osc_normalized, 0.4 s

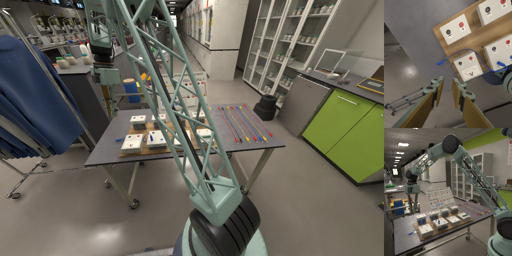R 796 -93 240, -7 25 -96, -99 -15 3, 26. Base. Camera 31 141 645, 46 -62 -63, -80 -60 0

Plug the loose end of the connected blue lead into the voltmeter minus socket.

[0.144, 0.077, -0.351, 0.275, -0.047, -0.735, 0.71, 0.000, 0.000, 0.000]
